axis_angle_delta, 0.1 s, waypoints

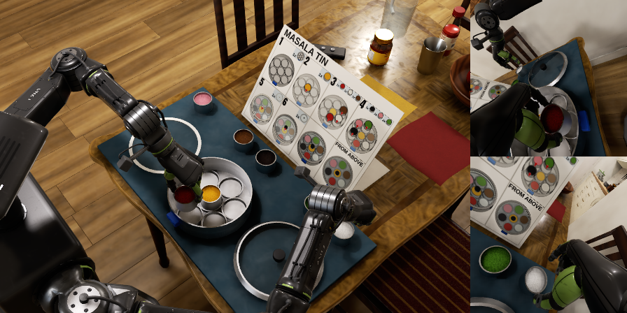R 636 -328 93, 1 0 -100, 100 -8 1, 45, tips 15 6 125, 15 87 125, 6 43 74, -10 40 66, -22 39 59. L 379 -37 115, -1 0 -100, -40 92 0, 33, tips 15 -14 125, 15 -79 126, 6 -45 62, -10 -42 56, -22 -42 51. Base. Camera 38 -652 1158, 38 48 -79, 77 -63 0

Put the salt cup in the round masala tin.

right position: -0.1 0.0 -1.1; gripper: 4.4; thumb: 0.0 0.0 0.0; index: 0.0 0.0 0.0; middle: 0.0 0.0 0.0; ring: 0.0 0.0 0.0; little: 0.0 0.0 0.0
left position: 0.2 -0.1 -1.2; gripper: 1.8; thumb: 0.1 -1.2 -0.1; index: 0.1 1.2 -0.2; middle: 0.0 0.0 0.0; ring: 0.0 0.1 0.1; little: 0.0 0.0 0.0
base: 0.0 0.0 0.0
